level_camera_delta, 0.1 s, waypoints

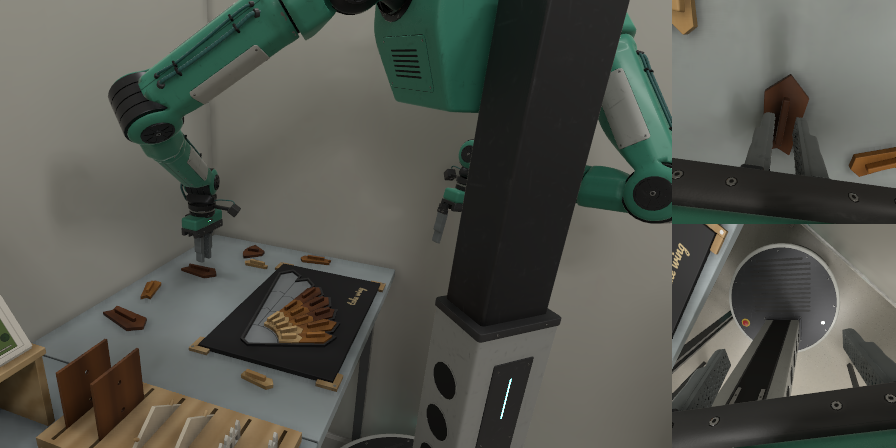R 321 382 996, -13 99 -8, 86 16 48, 110. L -326 506 1071, -1 100 0, -37 0 -93, 19. Base. Camera 561, 2 34 94, 100 -7 0

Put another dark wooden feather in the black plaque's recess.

R500500499 L501500500500500500500 B500500500
